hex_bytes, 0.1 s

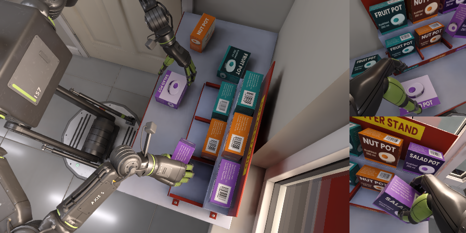R -36 862 148, 15 94 32, 89 2 -45, 50, tips 15 15 124, 21 80 125, 4 80 125, -12 80 122, -28 82 109. L -49 903 467, -23 91 -35, -94 -11 33, 96, tips 15 10 124, 21 -104 124, 4 -104 125, -12 -105 121, -28 -102 104. Base. Camera 1030, -5 94 33, 100 6 0

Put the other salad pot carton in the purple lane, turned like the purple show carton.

79287B84D7B16DD772A218008008008008008008008008008008008008008008007BF82886C8676AC853017800800800800800800800800800800800800800800800800800800
